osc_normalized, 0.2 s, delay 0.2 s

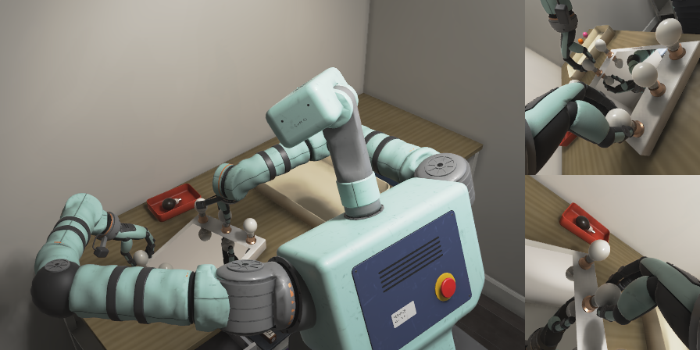R 616 20 86, 0 0 -100, 93 -37 0, 25, tips 9 19 104, 19 57 106, 3 57 105. L 604 262 89, 0 -1 -100, -2 100 -1, 26, tips 19 -19 104, 16 -60 106, 3 -57 106. Base. Camera -345 524 995, 68 -44 -59, -57 -82 -4

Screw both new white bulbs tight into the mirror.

[-0.002, 0.007, 0.007, 0.002, 0.003, -0.201, 0.74, 0.007, 0.006, -0.006, 0.000, 0.000, 0.000, 0.000, 0.000, 0.000, 0.000, 0.000, 0.000, 0.000, 0.000, 0.000, 0.21, -0.002, 0.008, 0.001, 0.000, -0.018, 0.001, -0.001, -0.015, 0.002, 0.000, 0.000, 0.000]
